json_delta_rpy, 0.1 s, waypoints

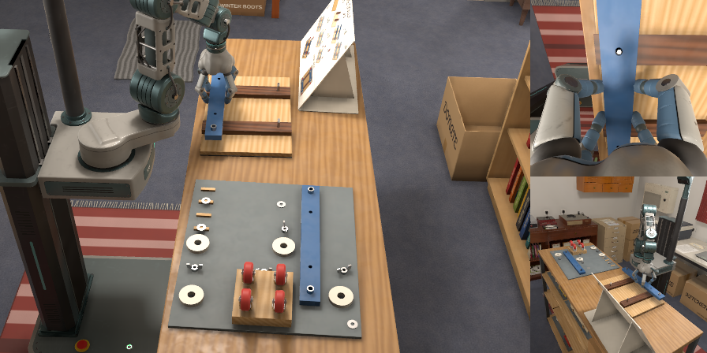R 347 299 75, 0 0 -100, 71 -70 0, 66, tips 0 -42 156, 43 0 157, 0 43 157, -42 0 157. Base. Camera 496 -1463 1308, 0 75 -67, 100 2 2

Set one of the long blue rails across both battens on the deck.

{"arm": {"position": {"x": 0.0, "y": 0.0, "z": -10.0}, "rotation": {"roll": 0.3, "pitch": 0.3, "yaw": -0.5}, "grip": 0.32, "thumb": {"thumb_x": 0.0, "thumb_y": 23.0, "thumb_z": -6.8}, "index": {"index_x": -36.7, "index_y": 1.0, "index_z": -16.6}, "middle": {"middle_x": 1.0, "middle_y": -36.6, "middle_z": -16.6}, "ring": {"ring_x": 35.9, "ring_y": 1.0, "ring_z": -14.9}}}
